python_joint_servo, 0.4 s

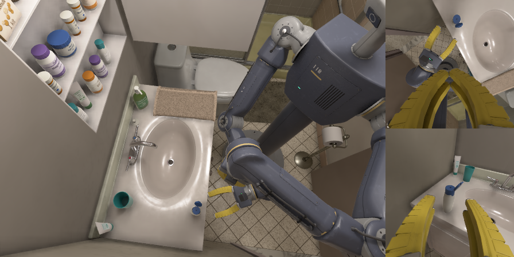R joints 40 -4 -68 89 5 -126 -59, 649 59 106, 89 -37 -28, -38 -93 0, 64. L joints 98 18 -84 95 -122 122 -125, 564 24 303, -3 1 -100, 33 -94 -2, 0. Camera 769 45 1066, -26 -29 -92, -78 63 2
right.servo_j([0.699, -0.075, -1.189, 1.556, 0.091, -2.207, -1.037])
right.gripper.move(0.064)
left.servo_j([1.707, 0.320, -1.468, 1.659, -2.138, 2.128, -2.181])
left.gripper.move(0.000)

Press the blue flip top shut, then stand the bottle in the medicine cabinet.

right.servo_j([0.701, -0.136, -1.154, 1.355, 0.043, -2.188, -0.949])
right.gripper.move(0.063)
left.servo_j([1.678, 0.289, -1.486, 1.584, -2.157, 2.094, -2.171])
